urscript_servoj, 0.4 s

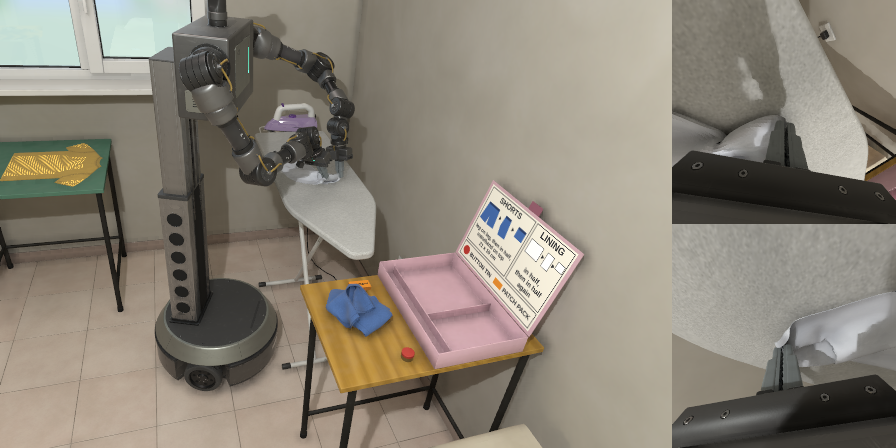R joints 22 -7 -58 86 -18 -78 17, 440 142 142, 37 26 -89, -84 50 -21, 2. L joints 67 37 -104 92 -49 -20 17, 501 230 110, 15 -17 -97, 84 -50 21, 2. Torso joints 945. Base. Camera 529 -1686 1049, -1 85 -53, 99 7 9
servoj([0.3881, -0.1283, -1.0104, 1.4951, -0.3195, -1.3680, 0.2944]) # right
rq_move(251) # right
servoj([1.1651, 0.6413, -1.8164, 1.6112, -0.8473, -0.3488, 0.3044]) # left
rq_move(249) # left
set_torso([0.945])
set_base([0.000, 0.000, 0.0000])

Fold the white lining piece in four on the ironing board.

servoj([0.3887, -0.1281, -1.0122, 1.4945, -0.3183, -1.3677, 0.2951]) # right
rq_move(191) # right
servoj([1.1656, 0.6418, -1.8164, 1.6093, -0.8468, -0.3472, 0.3027]) # left
rq_move(191) # left
set_base([0.000, 0.000, -0.0001])
